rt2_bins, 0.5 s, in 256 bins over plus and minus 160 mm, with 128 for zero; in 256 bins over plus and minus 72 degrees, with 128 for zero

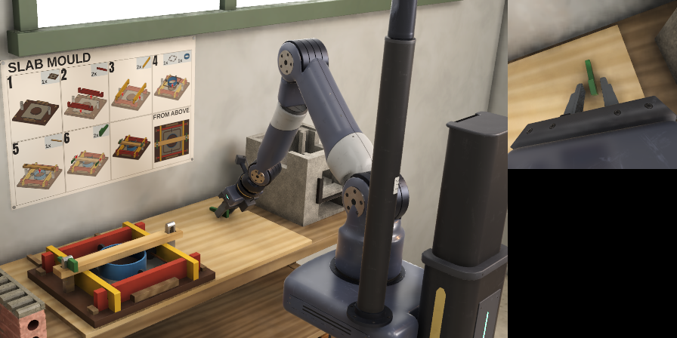R 609 -84 29, 66 -1 -75, -2 -100 0, 32. Base. Camera -774 1233 879, 65 -67 -35, -71 -71 4

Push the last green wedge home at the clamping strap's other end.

0 128 128 128 128 128 128 255 128 128 128
